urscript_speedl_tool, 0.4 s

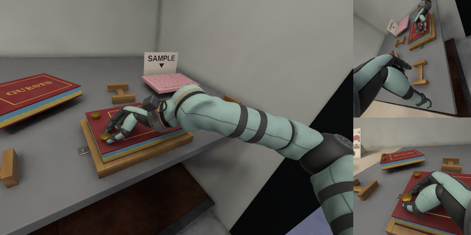R -119 252 275, -66 64 -39, -51 0 86, 7, tips 13 26 104, 13 54 105, 6 36 56. L -342 146 40, 0 100 0, -33 0 -94, 53, tips 13 6 105, 13 -85 105, 5 -36 63. Base. Head -22 12. Camera 319, 8 55 83, 99 -15 0

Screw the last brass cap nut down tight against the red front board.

speedl(in_tool([-0.001, 0.000, 0.001, -0.11, 0.00, 0.11]), a=5) # right
rq_move(255) # right
set_thumb([0.003, 0.008, -0.009]) # right
set_index([0.003, -0.007, -0.009]) # right
set_middle([0.000, 0.003, -0.007]) # right
speedl(in_tool([0.000, 0.000, 0.000, 0.00, 0.00, 0.00]), a=5) # left
rq_move(85) # left
set_thumb([0.000, 0.000, 0.000]) # left
set_index([0.000, 0.000, 0.000]) # left
set_middle([0.000, 0.000, 0.000]) # left
set_base([0.000, 0.000, 0.000])
set_head([0.00, 0.00])
